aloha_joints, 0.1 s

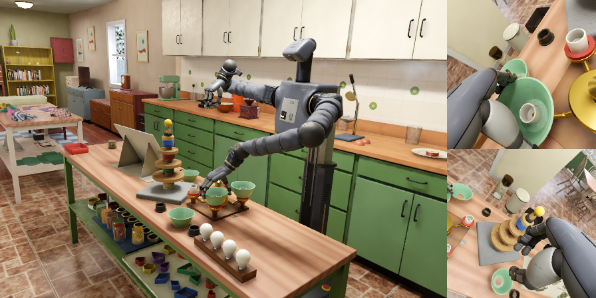R joints 103 65 -70 131 -96 88 -126, 429 -210 442, 0 0 -100, 98 21 0, 25, tips 15 27 125, 24 66 125, 6 67 125, -10 41 66, -22 39 59. L joints 77 40 -104 101 38 -51 70, 564 129 114, 0 0 -100, -97 24 0, 96, tips 15 17 120, 21 -109 122, 4 -97 125, -12 -97 122, -28 -106 100. Torso joints 747. Base. Camera 1111 1329 663, -42 -87 -26, -90 43 3
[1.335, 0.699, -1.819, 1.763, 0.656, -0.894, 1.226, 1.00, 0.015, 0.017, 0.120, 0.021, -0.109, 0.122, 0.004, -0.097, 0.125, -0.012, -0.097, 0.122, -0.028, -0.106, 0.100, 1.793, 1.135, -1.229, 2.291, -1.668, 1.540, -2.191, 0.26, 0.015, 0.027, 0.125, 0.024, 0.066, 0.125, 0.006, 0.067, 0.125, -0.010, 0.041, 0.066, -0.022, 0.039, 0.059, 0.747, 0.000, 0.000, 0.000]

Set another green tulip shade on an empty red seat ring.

[1.325, 0.694, -1.819, 1.753, 0.647, -0.888, 1.228, 0.94, 0.015, 0.014, 0.121, 0.021, -0.108, 0.123, 0.004, -0.093, 0.125, -0.012, -0.097, 0.122, -0.028, -0.106, 0.100, 1.793, 1.136, -1.229, 2.291, -1.668, 1.540, -2.191, 0.25, 0.015, 0.027, 0.125, 0.024, 0.066, 0.125, 0.006, 0.067, 0.125, -0.010, 0.041, 0.065, -0.021, 0.039, 0.059, 0.747, 0.000, 0.000, 0.000]
